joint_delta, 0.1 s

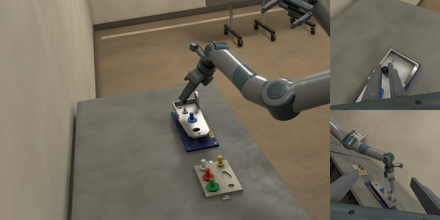R joints -17 41 66 127 -53 78 -57, 364 -433 336, 65 76 -7, 72 -58 38, 128. L joints 68 -10 -65 65 -142 70 30, 761 -251 116, 51 -38 -77, -59 -81 0, 16. Torso joints 729. Base. Camera 700 1313 817, 8 -90 -43, -99 -3 -12

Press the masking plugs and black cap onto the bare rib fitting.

R500500500501500499500500 L501495482479506472504485 B500500500
